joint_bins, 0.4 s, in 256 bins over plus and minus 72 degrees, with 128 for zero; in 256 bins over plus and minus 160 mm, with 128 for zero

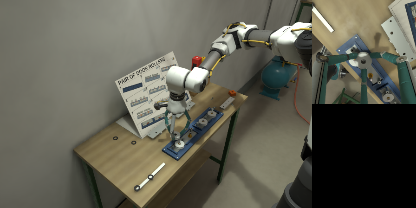R joints 53 69 -77 128 66 -81 165, 425 -308 69, 1 0 -100, -28 -96 0, 37, tips 0 -24 199, 20 12 199, -23 14 199. Torso joints 483. Base. Camera 480 452 801, 3 -80 -60, -100 -3 -1

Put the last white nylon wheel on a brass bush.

120 142 126 136 123 138 126 32 128 128 128 127 127 128 129 128 129 128 128 128 128
